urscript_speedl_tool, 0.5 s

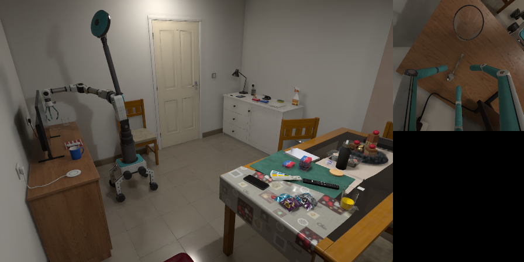R -1616 791 2375, 1 100 -1, 69 -1 -73, 66, tips 0 -39 199, 34 20 200, -34 20 200. Base. Camera 1718, 0 37 93, 100 1 0

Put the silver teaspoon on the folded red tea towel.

speedl(in_tool([0.000, 0.000, 0.000, 0.00, 0.00, 0.00]), a=5)
rq_move(107)
set_thumb([0.000, -0.050, 0.005])
set_index([0.047, 0.027, 0.008])
set_middle([-0.047, 0.026, 0.008])
set_base([0.000, 0.000, 0.000])
